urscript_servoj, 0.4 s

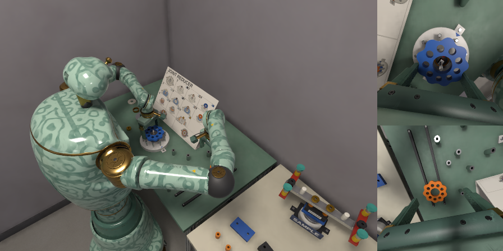R joints 107 54 -101 112 -118 102 -154, 446 -251 163, 0 0 -100, 0 100 0, 110. L joints 84 35 -95 129 108 -105 58, 335 111 74, 0 0 -100, -94 -34 0, 99. Torso joints 337. Base. Camera -20 -726 1002, 42 57 -71, 81 -59 0
servoj([1.8619, 0.9442, -1.7711, 1.9609, -2.0543, 1.7803, -2.6915]) # right
rq_move(0) # right
servoj([1.4703, 0.6181, -1.6569, 2.2468, 1.8768, -1.8412, 1.0057]) # left
rq_move(25) # left
set_torso([0.337])
set_base([0.000, 0.000, 0.0000])

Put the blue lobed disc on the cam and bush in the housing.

servoj([1.4337, 0.5824, -1.7326, 2.2881, 1.7021, -1.8795, 1.1252]) # left
rq_move(48) # left
